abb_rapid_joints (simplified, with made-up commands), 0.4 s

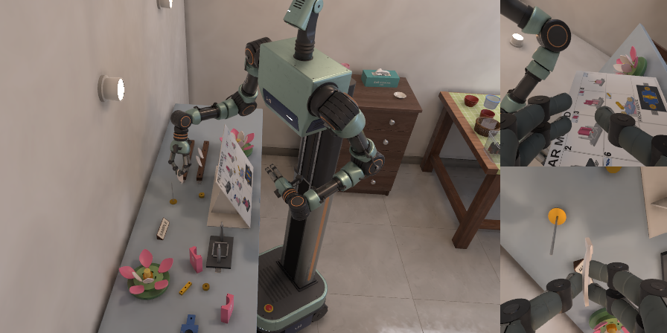R joints -8 23 106 37 -83 -121, 429 -276 991, 22 26 -94, -62 78 8, 0, tips 0 -7 145, 12 10 146, -12 9 146. L joints -42 2 115 85 -96 -79, 140 14 1097, -15 -99 -8, -46 14 -88, 20, tips 0 19 145, 12 -18 147, -12 -18 146. Torso joints 945. Base. Camera 920 1057 2192, -42 -65 -64, -86 51 5
T_ROB_R: MoveAbsJ [-7.6,22.8,106.4,36.7,-83.1,-121.1], v10, fine, tool0;
T_ROB_R: g_MoveTo 0.0;
T_ROB_R: Set_thumb [0.0,-7.2,144.8];
T_ROB_R: Set_index [11.5,9.7,145.8];
T_ROB_R: Set_middle [-11.5,8.9,146.4];
T_ROB_L: MoveAbsJ [-41.6,1.9,115.0,84.9,-96.0,-79.2], v10, fine, tool0;
T_ROB_L: g_MoveTo 20.0;
T_ROB_L: Set_thumb [0.0,18.8,145.2];
T_ROB_L: Set_index [11.5,-18.5,146.7];
T_ROB_L: Set_middle [-11.5,-18.1,146.2];
Set_torso [945.0];
Set_base [0.0,0.0,0.0];

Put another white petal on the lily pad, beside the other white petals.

T_ROB_R: MoveAbsJ [-7.7,23.0,106.5,36.9,-83.0,-121.1], v400, fine, tool0;
T_ROB_R: Set_thumb [0.0,14.5,132.7];
T_ROB_R: Set_index [11.5,-6.7,138.3];
T_ROB_R: Set_middle [-11.5,-9.3,137.8];
T_ROB_L: MoveAbsJ [-41.7,1.7,115.1,84.7,-96.1,-79.3], v400, fine, tool0;
T_ROB_L: Set_thumb [0.0,18.2,145.1];
T_ROB_L: Set_index [11.5,-18.4,146.7];
T_ROB_L: Set_middle [-11.5,-18.0,146.3];
Set_base [68.7,99.8,0.1];
